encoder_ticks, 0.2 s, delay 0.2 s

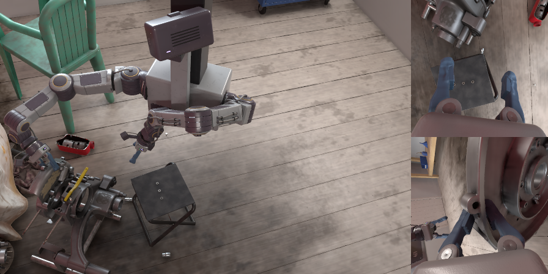R joints 91 68 78 53 74 -63 69, 402 -407 487, 27 79 -56, 31 -62 -72, 7. L joints 123 -20 71 112 39 8 -32, 218 -153 470, 18 -44 -88, -97 -25 -7, 72. Torso joints 14. Base. Camera 1021 312 1759, -60 -13 -79, -29 95 6
3082,2822,2938,2646,2895,1335,2829,7,3444,1821,2861,3325,2497,2142,1680,72,14,0,0,2048

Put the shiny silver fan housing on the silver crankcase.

3100,2834,2923,2675,2869,1330,2864,0,3446,1823,2862,3324,2497,2138,1678,72,13,0,0,2048
